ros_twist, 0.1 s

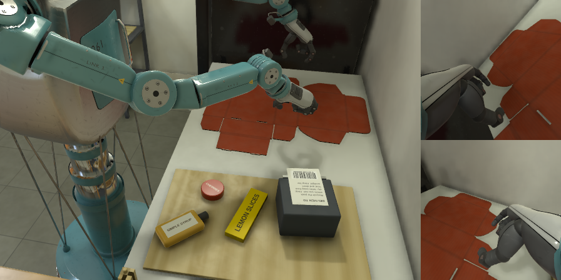R 615 116 95, -6 50 -86, 99 -4 -10, 41, tips 15 8 117, 15 86 119, 6 44 74. L 618 444 97, -9 1 -100, -99 12 9, 42, tips 15 -8 118, 15 -86 118, 6 -44 74. Base. Camera 549 -770 675, -15 76 -63, 98 19 -1

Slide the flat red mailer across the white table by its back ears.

right_twist: {linear: {x: 0.006, y: -0.003, z: -0.093}, angular: {x: 0.00, y: 0.00, z: 0.00}}
right_gripper: {position: 0.041}
right_thumb: {thumb_x: 0.000, thumb_y: 0.000, thumb_z: 0.000}
right_index: {index_x: 0.000, index_y: 0.000, index_z: 0.000}
right_middle: {middle_x: 0.000, middle_y: 0.000, middle_z: 0.000}
left_twist: {linear: {x: -0.001, y: -0.001, z: -0.083}, angular: {x: 0.00, y: 0.00, z: 0.00}}
left_gripper: {position: 0.042}
left_thumb: {thumb_x: 0.000, thumb_y: 0.000, thumb_z: 0.000}
left_index: {index_x: 0.000, index_y: 0.000, index_z: 0.000}
left_middle: {middle_x: 0.000, middle_y: 0.000, middle_z: 0.000}
cmd_vel: {linear: {x: 0.000, y: 0.000}, angular: {z: 0.00}}
